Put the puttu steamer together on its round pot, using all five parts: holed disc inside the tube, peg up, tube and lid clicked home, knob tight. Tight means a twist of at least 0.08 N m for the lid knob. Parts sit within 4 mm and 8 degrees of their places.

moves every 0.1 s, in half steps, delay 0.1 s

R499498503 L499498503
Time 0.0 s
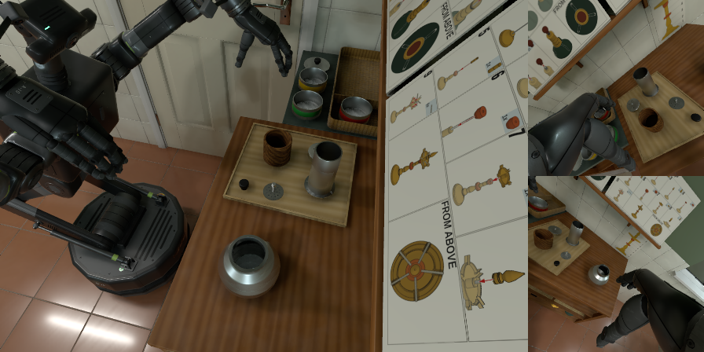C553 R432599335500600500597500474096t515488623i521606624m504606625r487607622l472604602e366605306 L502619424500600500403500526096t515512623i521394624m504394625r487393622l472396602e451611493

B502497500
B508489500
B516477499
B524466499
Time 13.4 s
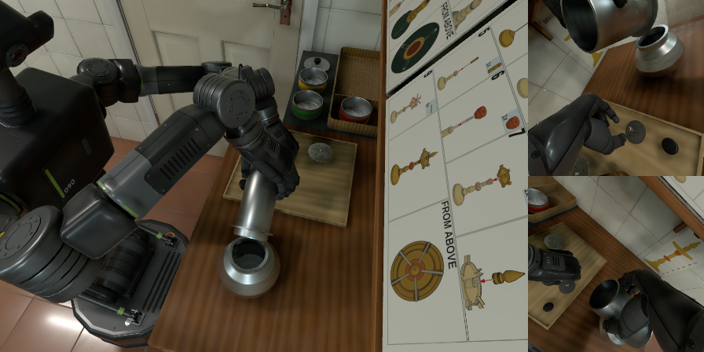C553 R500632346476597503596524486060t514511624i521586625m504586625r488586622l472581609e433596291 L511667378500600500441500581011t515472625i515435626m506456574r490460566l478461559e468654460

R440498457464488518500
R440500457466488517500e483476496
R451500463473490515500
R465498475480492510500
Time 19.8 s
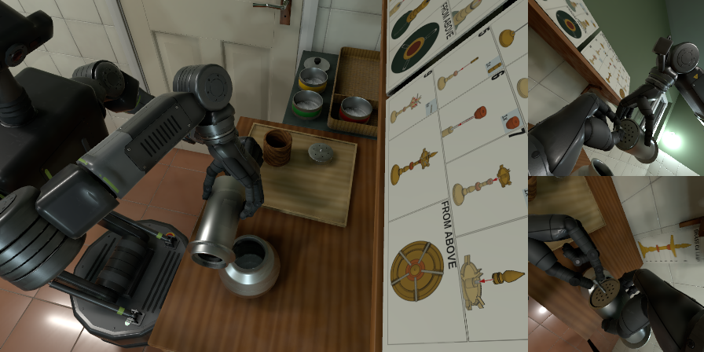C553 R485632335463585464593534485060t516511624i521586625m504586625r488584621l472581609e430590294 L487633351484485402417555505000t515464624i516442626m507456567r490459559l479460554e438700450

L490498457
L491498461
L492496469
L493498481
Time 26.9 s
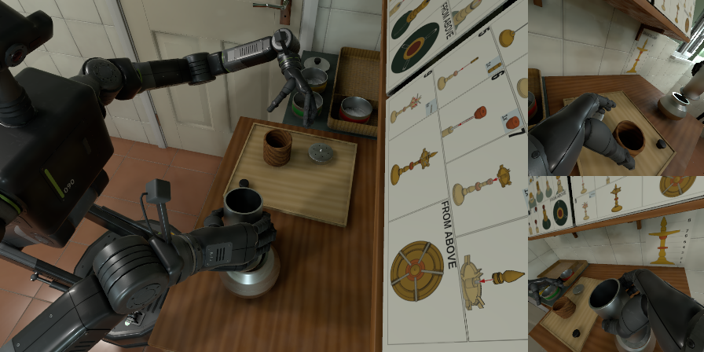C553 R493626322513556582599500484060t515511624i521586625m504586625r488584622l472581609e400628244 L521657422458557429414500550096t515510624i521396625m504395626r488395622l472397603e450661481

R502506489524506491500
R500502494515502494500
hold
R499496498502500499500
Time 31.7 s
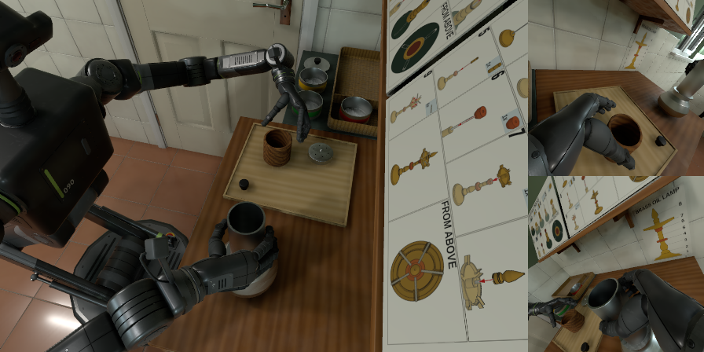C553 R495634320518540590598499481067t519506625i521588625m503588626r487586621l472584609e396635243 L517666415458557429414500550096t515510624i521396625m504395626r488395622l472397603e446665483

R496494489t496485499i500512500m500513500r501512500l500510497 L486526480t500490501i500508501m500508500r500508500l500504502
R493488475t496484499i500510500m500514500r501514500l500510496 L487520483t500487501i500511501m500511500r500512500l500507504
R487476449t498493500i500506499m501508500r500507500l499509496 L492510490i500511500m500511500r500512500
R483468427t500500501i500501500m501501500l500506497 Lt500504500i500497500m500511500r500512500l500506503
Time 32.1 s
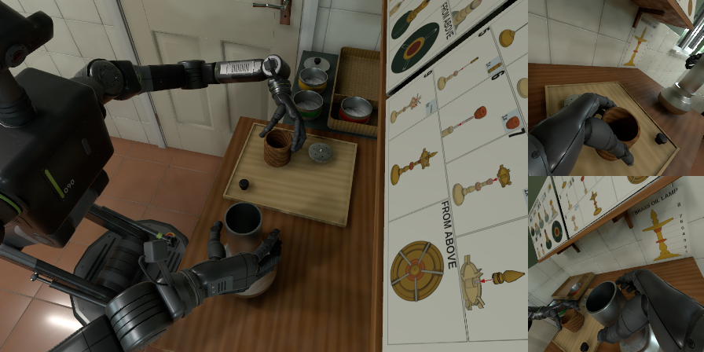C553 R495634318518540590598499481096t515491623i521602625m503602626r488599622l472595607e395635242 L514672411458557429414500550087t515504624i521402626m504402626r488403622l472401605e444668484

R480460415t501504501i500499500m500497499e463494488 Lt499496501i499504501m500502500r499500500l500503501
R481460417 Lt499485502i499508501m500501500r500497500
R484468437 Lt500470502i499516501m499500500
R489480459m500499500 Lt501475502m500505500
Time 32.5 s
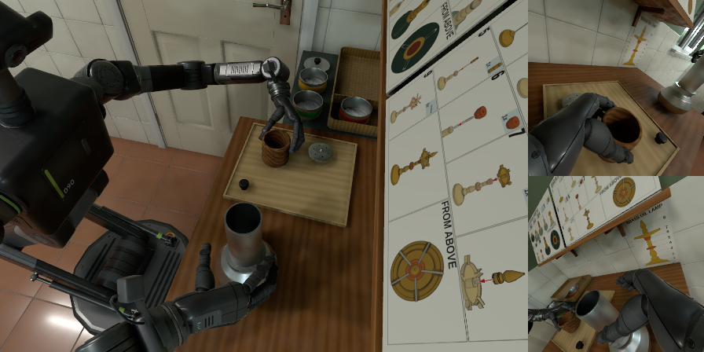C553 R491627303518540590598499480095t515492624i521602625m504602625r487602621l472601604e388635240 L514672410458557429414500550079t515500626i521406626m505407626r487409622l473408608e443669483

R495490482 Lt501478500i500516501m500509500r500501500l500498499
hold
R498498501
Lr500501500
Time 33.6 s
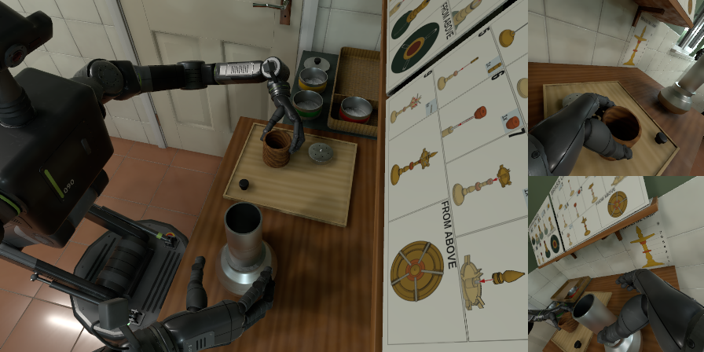C553 R490625298518540590598499481094t515492624i521602625m504601625r487602621l472601604e386635240 L514672411458557429414500550076t515497626i521406626m504406626r488408622l473411609e444669483

hold
L497484499500498500500
R498498501 L495468493
L493442475499496498500
L487424456500494500500
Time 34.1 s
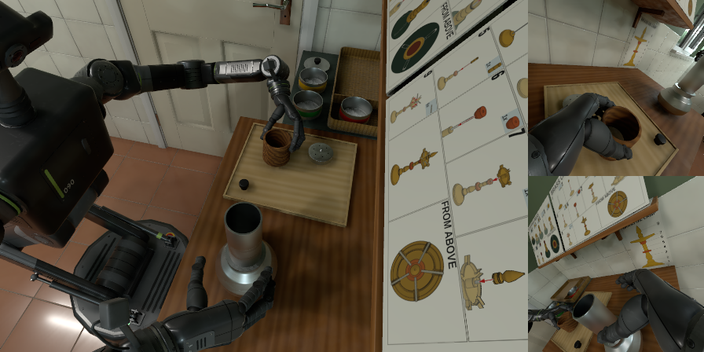C553 R490625298518540590598499481094t515492624i521602625m504601625r487602621l472601604e386635240 L514669410459557429413500550076t515497626i521406626m504406626r488408622l473411609e444667484

L483412438500492500500
L479410429500490500500
L478410421499490498500
R498498501 L477410419499490498500
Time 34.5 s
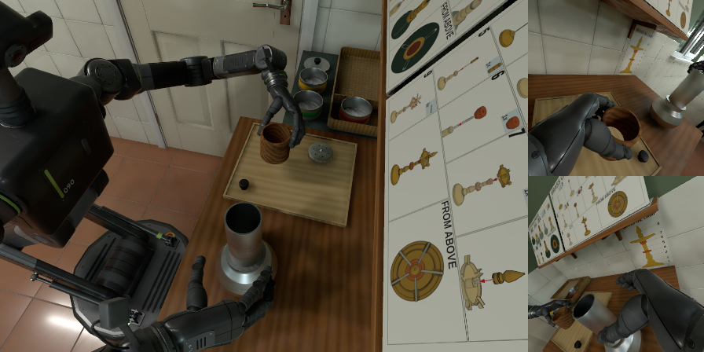C553 R490625298518540590598499481094t515492624i521602625m504601625r487602621l472601604e386635240 L511653398463557427410500545076t515497626i521406626m504406626r488408622l473411609e450663481

L477410417500492500500
L477412419498492501500
L477412419498492501500
L477412419500490500500
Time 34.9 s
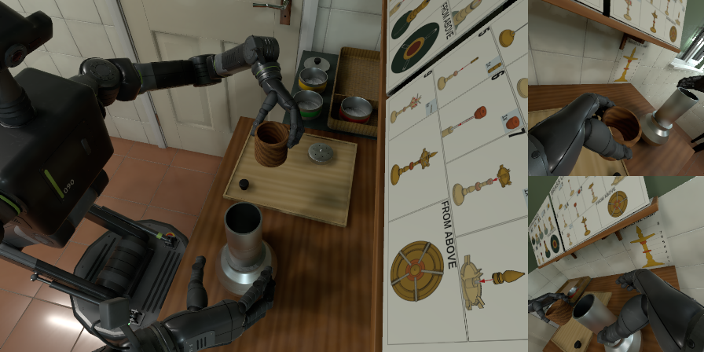C553 R490625298518540590598499481094t515492624i521602625m504601625r487602621l472601604e387635240 L507635381468557424408500539076t515497626i521406626m504406626r488408622l473410609e460657472

L477410419500490500500
L477410419499490498500
L477412419500492500500
L477414417500490500500
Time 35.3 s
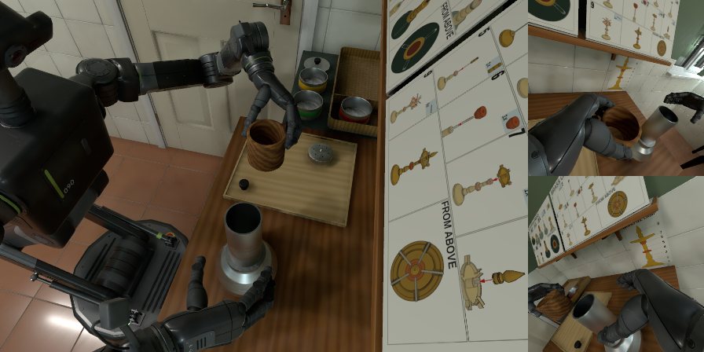C553 R490625298518540590598499481094t515492624i521602625m504601625r487602621l472601604e386635240 L504621367472557423406500534076t515497626i521406626m504406626r488408622l473410609e468649463

L476424411498490501500
L473438403497490499500
L472462395499490498500e521452417
L471482391500490500500e515460417
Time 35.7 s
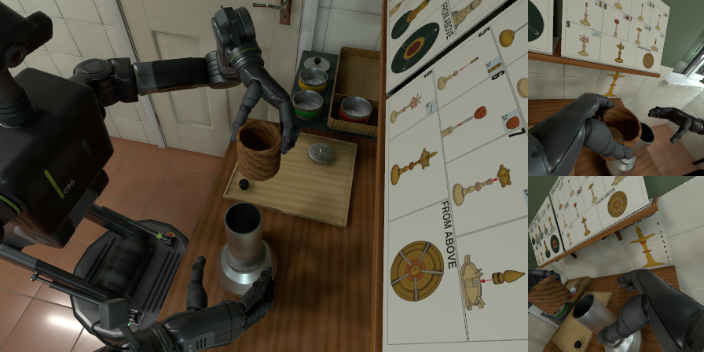C553 R490625298518540590598499481094t515492624i521602625m504601625r487602621l472601604e386635240 L499605346477557421404500527076t515497626i521406626m504406626r488408622l473410609e476635443

L472498395500492500500
L474508405500492500500
L479510429499494498500
L487506456497496499500i499517500m500509499r500501500l499498499
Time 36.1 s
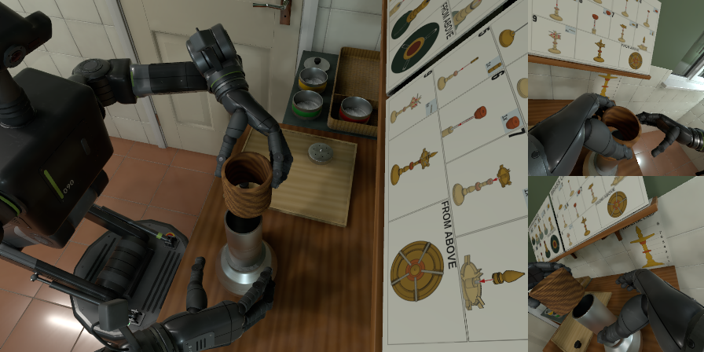C553 R490625298518540590598499481094t515492624i521602625m504601625r487602621l472601604e386634240 L495605328481557420403500523076t515497626i521406626m504406626r488408622l473410609e478631431

L494500483
hold
hold
L499498503t500477500i500515501m501507500
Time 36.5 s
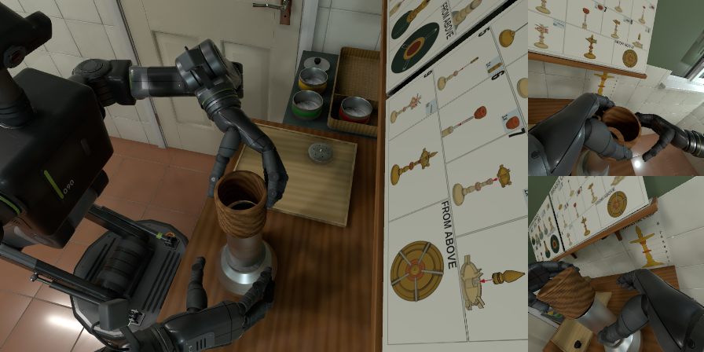C553 R490625298518540590598499481094t515492624i521602625m504601625r487602621l472601604e386634240 L494606321483557419402500521076t515498626i521407626m504408625r488409622l473411609e478631426

hold
hold
hold
hold
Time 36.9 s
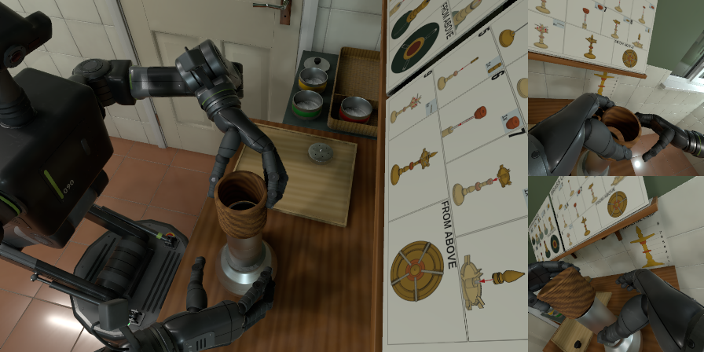C553 R490625298518540590598499481094t515492624i521602625m504601625r487602621l472601604e386634240 L494606321483557419402500521076t514498626i521407626m505407625r488409622l473411609e478631426

hold
L498498507
hold
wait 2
L498504505503500503500
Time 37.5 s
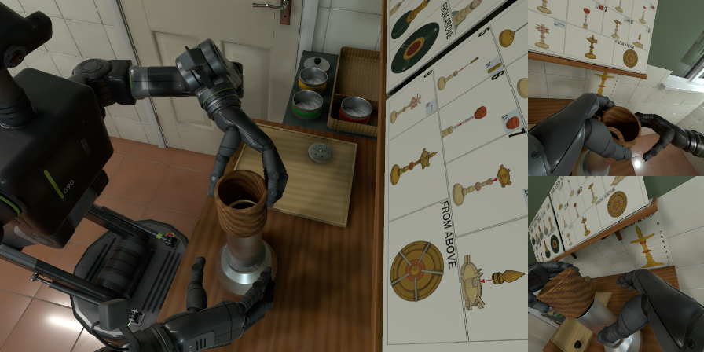C553 R490625298518540590598499481094t515492624i521602625m504601625r487602621l472601604e386634240 L494606322483557419402500521076t514498626i521407626m505407625r488409622l473411609e478631426

L497510508506500504500t502477500m500508500
L498516507
L498522507
L500532504
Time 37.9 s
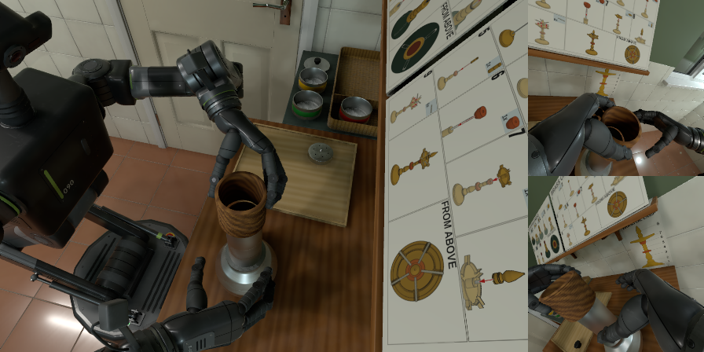C553 R490625298518540590598499481094t515492624i521602625m504601625r487602621l472601604e386634240 L494609323482559421402498521076t515498626i521407626m505407626r488409622l473411609e478631427

L499542503
L499554503
L497566503
L497574503e495548521
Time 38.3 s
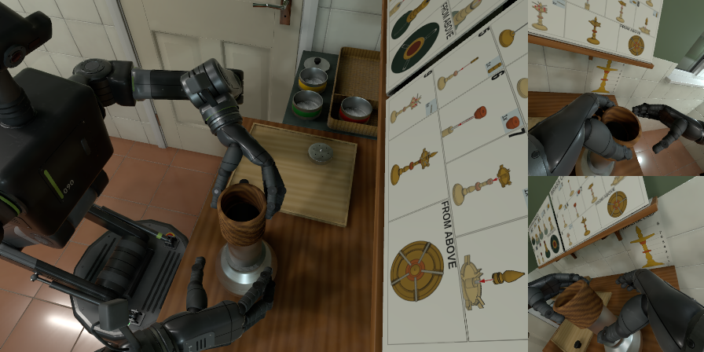C553 R490625298518540590598499481094t515492624i521602625m504601625r487602621l472601604e386634240 L494620323482559421402498521076t515498626i521407626m505407626r488409622l473411609e477640429

L497576503e493546522
L497574503
L497572503
L499562503
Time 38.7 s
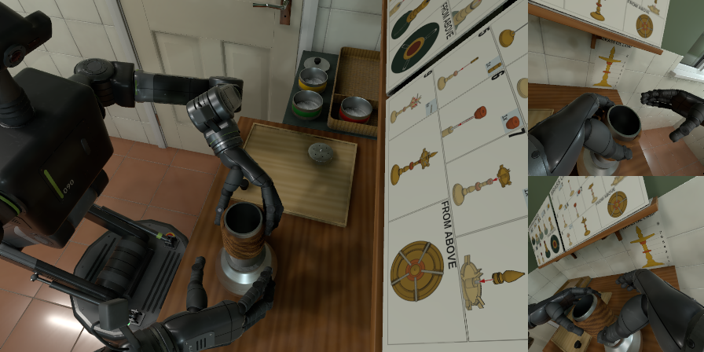C553 R490625298518540590598499481094t515492624i521602625m504601625r487602621l472601604e386634240 L493633323482558421402498521076t515497626i521407626m505407626r488409622l473411609e476647433

L499552503t502483501i499512501m500506500l500498499
L499536503t500494501i500504501m500502500l500499500
L499524503t500501500i500499500m500499500r500499500
L497510503t500501500i500499500m500499500r500498500
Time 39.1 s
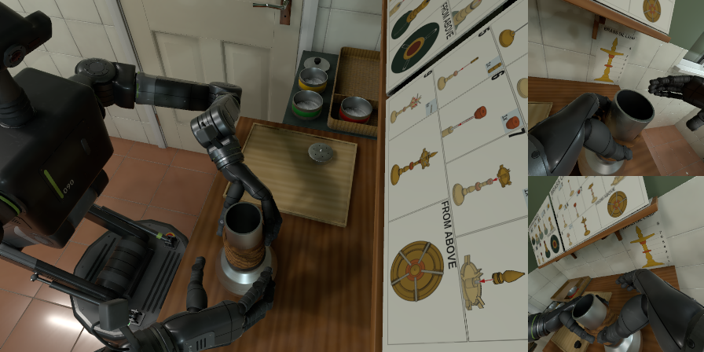C553 R490625298518540590598499481094t515492624i521602625m504601625r487602621l472601604e386634240 L494643323482559421402498521077t515499626i521406626m505406626r488409622l473411609e475654435

Lt500501500i500498500m500498500r500497500l500498499
L499498503t500502500i500498500m500498500r500497500l500497499
Lt500506499i500495500m500493500r500493500l500493497
Lt501508498i500494499m500491500r500489500l499490495
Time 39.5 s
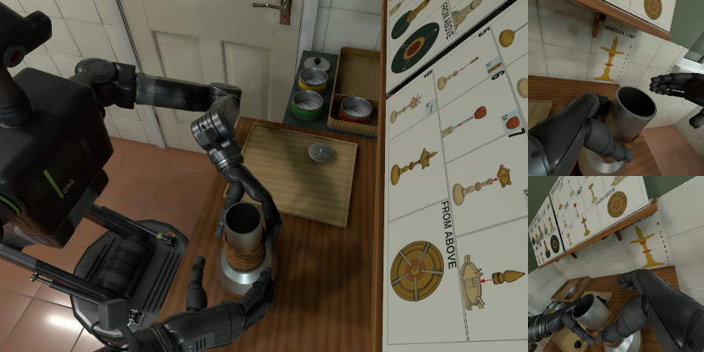C553 R490625298518540590598499481094t515492624i521602625m504601625r487602621l472601604e386634240 L494644323482559421402498521085t514503626i521402626m505403626r488405622l473406608e474655435

Lt501509498i500495499r500491500l499491496
Lt501505498r500495500
L499496509t500502500i500497499m499499500
L502494521
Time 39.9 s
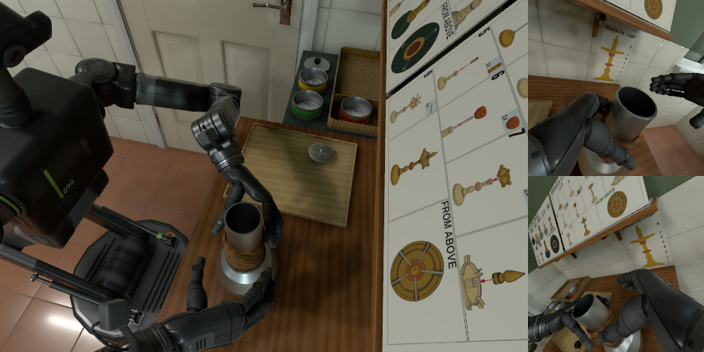C553 R490625298518540590598499481094t515492624i521602625m504601625r487602621l472601604e386634240 L494644323482559421402498521096t515511623i521397625m505396626r487395622l472399604e474655435

L509490546l500498499
L517486573e491492566
L530490594504502499500t500497501i500502500m500504500r500504500l500502501e487486582
L541502602514508492500
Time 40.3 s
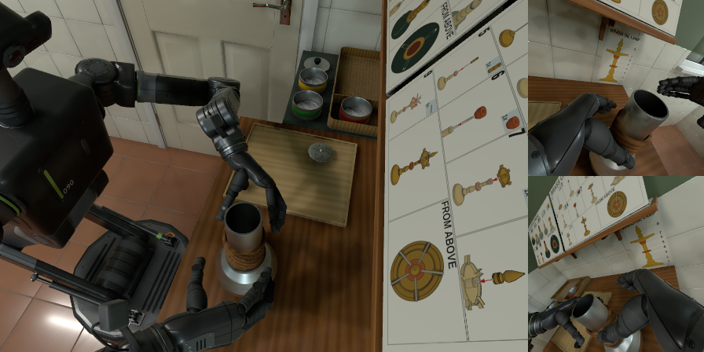C553 R490625298518540590598499481094t515492624i521602625m504601625r487602621l472601604e386634240 L497643335482559421402498521096t515509624i521399626m504396626r487396622l472398603e473654447

L551516600523514487500t500498501i500499500m500499500l500502501
L560526595528518483500t500492502i500498500m500499500
L561530590530520484500t500499500i500495499m500501500l500499499
L563532591532520483500t500496501i500499500m500501500l501500500
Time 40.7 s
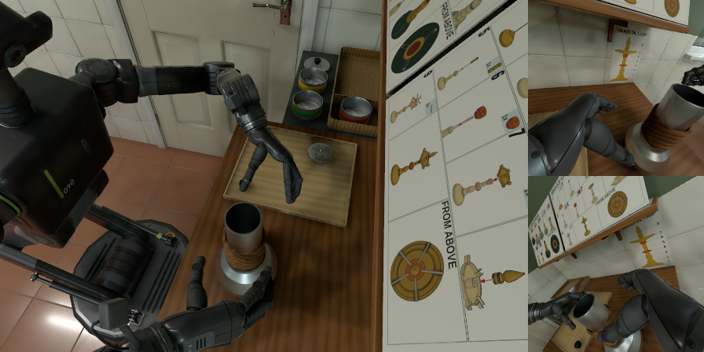C553 R490625298518540590598499481094t515492624i521602625m504601625r487602621l472601604e386634240 L508648354480574435405503532089t515503626i521400626m504398626r487399622l472400604e469651459

L561532590531520481500t500486502i500505501m500504500l500500501
L561534590531518481500t501474502i499512503m500507500
L561536590531518481500t501476501i499511502
L561534590530520482500t500512498i500496499m500499500
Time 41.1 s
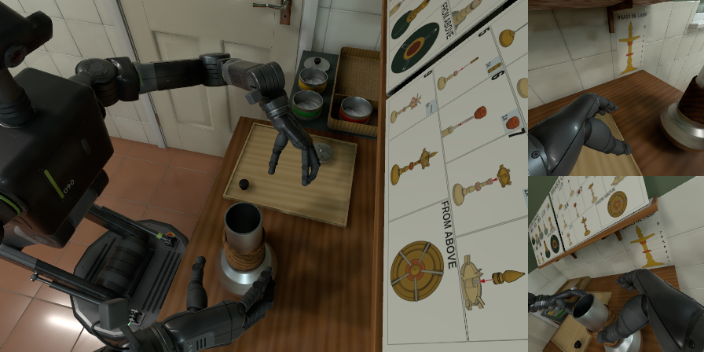C553 R490625298518540590598499481094t515492624i521602625m504601625r487602621l472601604e386634240 L520655373483587455411505544060t516482628i520409628m504404626r487399622l472401605e467648465

L561536592531520481500t499525497i501490498m500495500e495484515
L561534590531520481500
L559534591531518481500
L558534589530518482500
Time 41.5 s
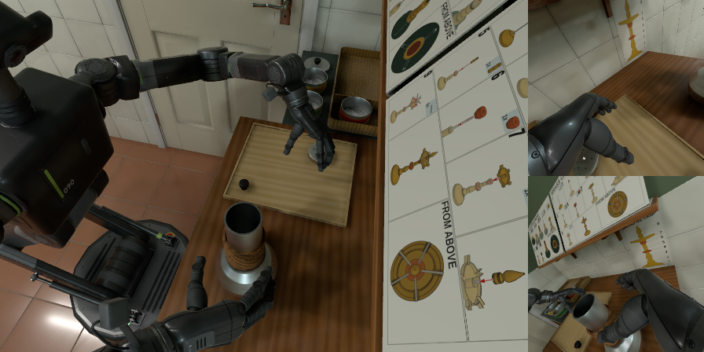C553 R490625298518540590598499481094t515492624i521602625m504601625r487602621l472601604e386634240 L533663391489596476418505557091t515506625i521400626m504399626r487399622l472401605e466646468

L558536589530518484500i500500499
L555534582530518484500
L545526566525516486500i500499499
L529516547517510489500i500495499
